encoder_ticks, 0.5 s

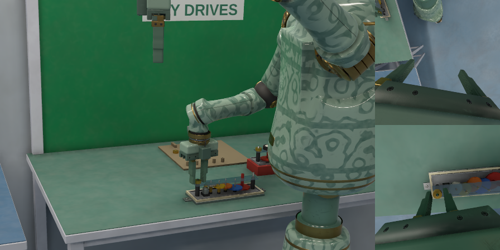R joints 10 39 -38 110 70 -110 -41, 319 -247 867, 0 -1 -100, -88 -47 0, 28. L joints 136 42 -115 94 160 -115 84, 444 241 1336, 0 0 -100, 0 100 0, 110. Torso joints 466. Base. Camera 435 1553 1550, -4 -96 -27, -100 4 3
2161,2487,1621,3299,2846,791,1581,28,3591,2522,736,3113,3864,737,3006,110,466,0,0,2048

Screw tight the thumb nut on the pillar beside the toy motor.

2214,2538,1535,3301,2859,852,924,28,3591,2522,736,3113,3864,737,3006,110,466,0,0,2048
